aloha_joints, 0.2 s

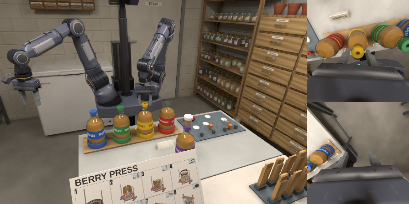R joints -18 9 -75 91 -2 70 -26, 280 -542 1032, 0 0 -100, -49 -87 0, 60. L joints -42 25 -6 113 -16 56 32, 340 27 966, 0 0 -100, -27 -96 0, 50. Torso joints 493. Base. Camera 1269 -270 1447, -84 32 -43, 34 94 2
[-0.732, 0.429, -0.097, 1.972, -0.288, 0.976, 0.559, 0.45, -0.309, 0.164, -1.308, 1.586, -0.041, 1.223, -0.447, 0.55, 0.493, 0.000, 0.000, 0.000]

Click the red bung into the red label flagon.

[-0.735, 0.389, -0.094, 1.954, -0.281, 1.034, 0.551, 0.45, -0.311, 0.162, -1.309, 1.587, -0.043, 1.222, -0.446, 0.55, 0.493, 0.000, 0.000, 0.000]
